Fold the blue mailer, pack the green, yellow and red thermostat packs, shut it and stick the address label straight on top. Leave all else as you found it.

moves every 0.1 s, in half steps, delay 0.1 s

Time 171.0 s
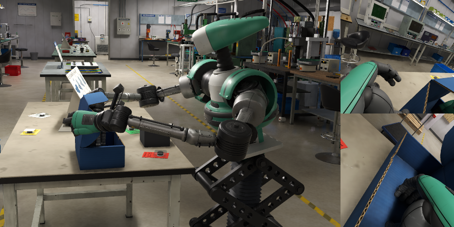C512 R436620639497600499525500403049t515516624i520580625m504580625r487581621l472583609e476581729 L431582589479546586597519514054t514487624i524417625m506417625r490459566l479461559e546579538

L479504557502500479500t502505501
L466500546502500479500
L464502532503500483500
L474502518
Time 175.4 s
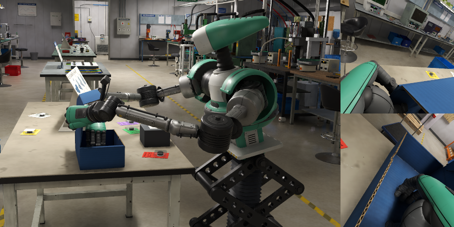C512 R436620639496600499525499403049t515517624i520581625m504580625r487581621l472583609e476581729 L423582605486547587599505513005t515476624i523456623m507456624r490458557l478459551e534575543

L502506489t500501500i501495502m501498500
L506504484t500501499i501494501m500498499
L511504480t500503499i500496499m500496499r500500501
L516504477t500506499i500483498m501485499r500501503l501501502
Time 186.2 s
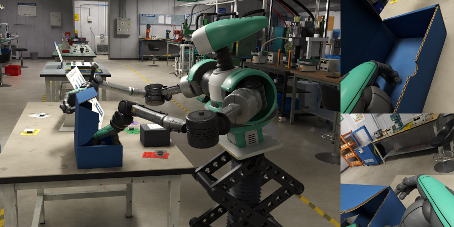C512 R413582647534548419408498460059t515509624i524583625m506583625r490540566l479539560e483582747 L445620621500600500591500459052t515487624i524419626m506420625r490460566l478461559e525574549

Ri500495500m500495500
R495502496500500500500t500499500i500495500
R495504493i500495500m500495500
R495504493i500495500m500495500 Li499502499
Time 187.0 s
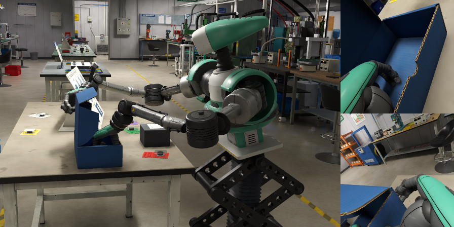C512 R413582645534548419408498460049t514508624i524572625m506572625r490540566l479539560e483582746 L445620621500600500591499459051t515487624i523421625m506420625r490460566l478461559e525574549

R496504491i500495500m500495500
R494504492i500495500m500495500 Lm500500501
R495504493i500495500m500495500 Li501498501
R495504493498500501500t501501500i500495500m500495500
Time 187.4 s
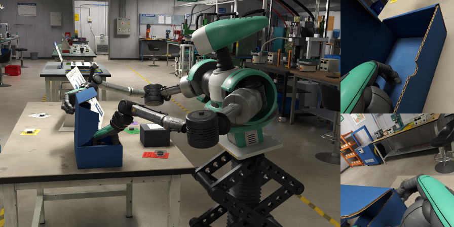C512 R413582644534548419408497460043t514508624i524566625m506565625r490540566l479539560e482582745 L445620621500600500591500459051t515487624i523421625m506420625r490460566l478461559e525574549

R494504492i500495500m500495500
R494504492i500495500m500495500 Li501497500
R494504492i500495500m500495500 Lt503492499
R494504492i500494500m500495500
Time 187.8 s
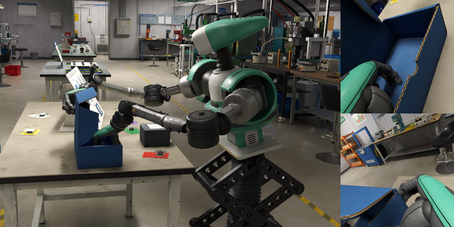C512 R413582643534547419408496460037t514508624i524560626m506559625r490540566l479539560e482582744 L445620621500600500591500459051t515486624i524421626m507420625r490460566l478461559e525574548

R495504493i500500499m500495500 Li501497500
R497504492i500501500m500495500
R497504492501500502500t501507500i500498499m500500499 Li500496500
Rt502515500i499493499m500497498r500500498l500501498
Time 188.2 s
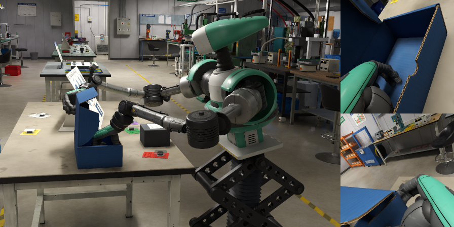C512 R413582642533548419408496460034t514508624i524558625m506554626r490540566l479539560e481582743 L445620621499600500591500459051t515487624i524421625m507420625r490460566l478461559e525574548

Rt502522498i498490497m500494496r500500497l501500497 Lt503491500m499499501
Rt502522497i498490497m499491496l501500497 Li500496500
Rt501515497i498491496m499492496r500500497l501501497
Rt500513497i497487496m499488496r500500497l501500497
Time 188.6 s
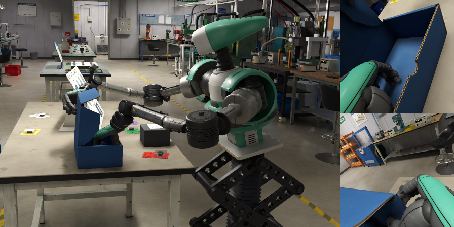C512 R413582641533548419408496460010t516525623i523551624m506550623r491540563l479539557e481582743 L445620621500600500591500459053t515487624i524418625m506420625r490460566l478461559e525574548

Rt499509498i498490497m500490497l500500498
Rt499509498i498491498r499500497l500500498 Li500500501
Rt500513497i498492497m500491496l500500498 Li500501501
Rt500515496i498491496m498491496r500501497l500501498
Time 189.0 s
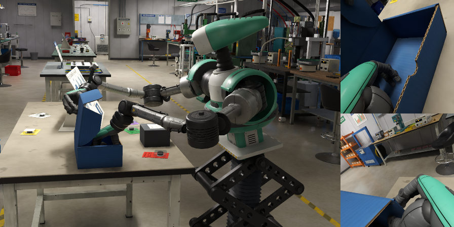C512 R413582641533548419408496460004t515526623i522545624m507546623r490540560l479539554e481582743 L445620621500600500591500459053t515487624i524417626m506420625r490460566l478461559e525574549

Rt500516496l500501498 Lt503491500i500502500
Rt500517496i498493497m500491496r500501498
Ri496495498r499501498l500501499 Lt502491500
Rt499515496i497496498m499493496r500501499 Li500503499
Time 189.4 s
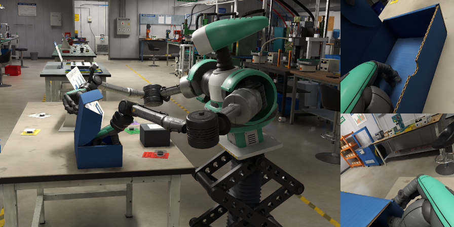C512 R413582641533548419408496460004t515526624i524544624m506545624r490541557l479541552e481582743 L445620621499600500591501459053t515487624i524417626m506420625r490460566l478461559e525574548

R497504502t500506499i499498499m499497498
R496504505t500499500i502500500m499500500r501499501l500499501 Li500503500
R497504510t500499500i502502501m499501500r500499501 Li500500501
R496504512t500498499i502504501m500502499
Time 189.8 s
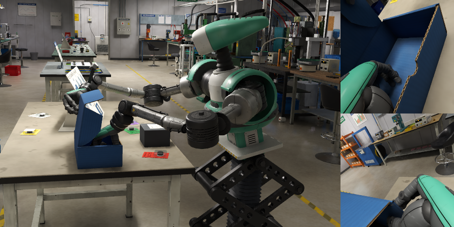C512 R413582642533548419408496460006t515524624i524545624m506546625r491541557l478541552e481582744 L445620621500600500591500459051t515487624i524420625m506420625r490460566l478461559e525574549

R498504518t500498499 Li500499500
R500504524t500497500i501504499m500503499 Lt502492500m500499500
R502502530t500494500i500517498m500516500r500500503l500500503
R501502533t500489500i499527497m500523499
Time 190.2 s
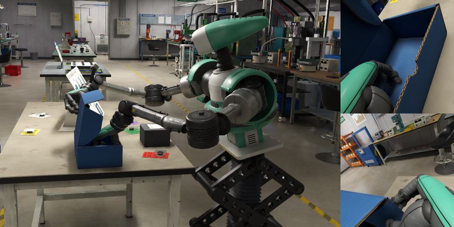C512 R414582646533548419408496460018t515519624i526551625m506552625r490541558l478540552e483582746 L445620621500600500591500459051t515486624i524420625m506419625r490460566l478461559e525574549

R497502544t501484499i497533496m500528497e515492528 Li500499500
R489504557t501484500i495532496m500525499r500500505l501500502
R486500574504498499500t500488500i498516501m500516501 L499506498
R491502585510496500500t500495500i500502503m500507502r500500504l500500502 L499474498500500497500i500499500
